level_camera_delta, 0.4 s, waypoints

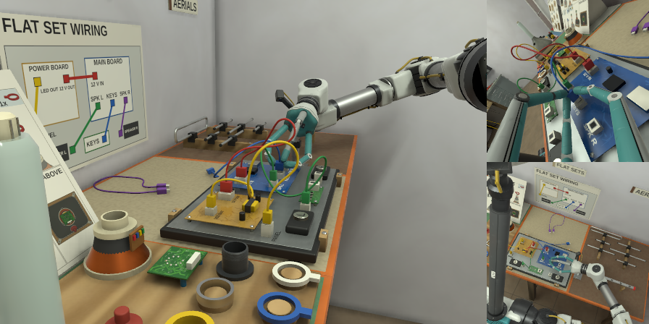R 86 233 785, -35 37 -86, -16 88 45, 10, tips 0 -8 199, 16 9 202, -8 2 199. Base. Camera 1042, 0 29 96, 100 -1 0

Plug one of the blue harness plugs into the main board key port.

R500504502502500499490t500502500i484493495m513502496 B500500500
